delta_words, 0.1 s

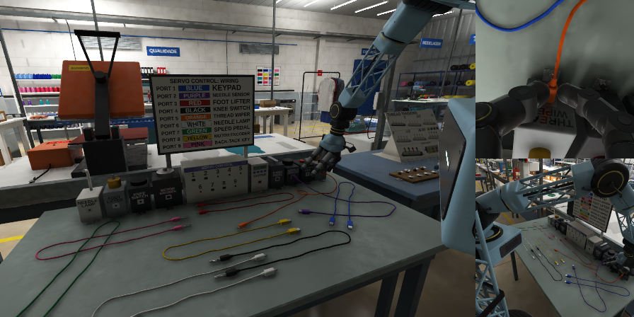R 418 377 1029, -9 98 16, -87 0 -50, 7, tips 0 -18 175, 30 126 156, 0 12 177, -30 126 156. Camera 451, 0 30 95, 100 1 0

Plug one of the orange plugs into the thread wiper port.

R right 11 up 18 near 36 cw 3 open 5t500496500i500500500m500505500r500500500
